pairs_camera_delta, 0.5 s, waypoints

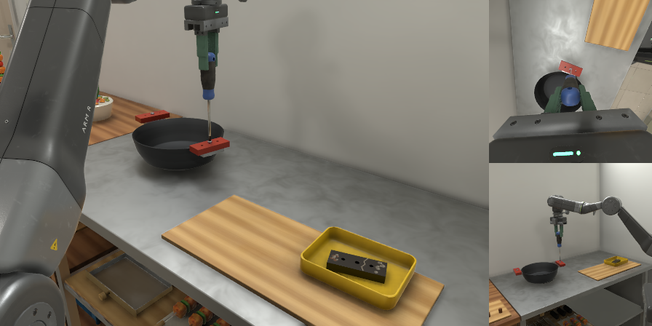R -81 -223 895, -1 91 42, -41 38 -83, 32. Base. Camera 1312, 1 -91 -41

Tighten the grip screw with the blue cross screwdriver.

position x=-1 y=+2 z=+0 rotation rx=-0.7 ry=+55.2 rz=+25.1 grip=-9 | base forward=+0 left=+0 turn_left=+0.0
